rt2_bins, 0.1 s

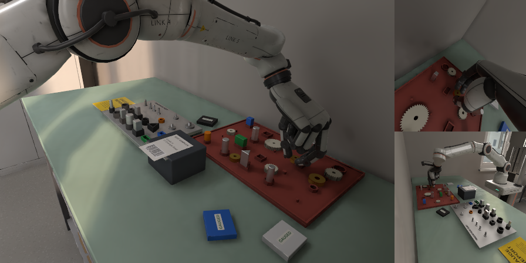R 824 -73 54, 0 0 -100, 11 -99 0, 15, tips 22 47 176, 34 85 177, 9 82 177, -14 60 80, -31 59 72. Base. Camera 278 -319 394, 57 68 -46, 78 -63 3

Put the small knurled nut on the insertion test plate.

0 126 136 132 128 128 133 255 128 128 128 128 128 128 128 128 128 128 128 128 128 128 128 128 128 128
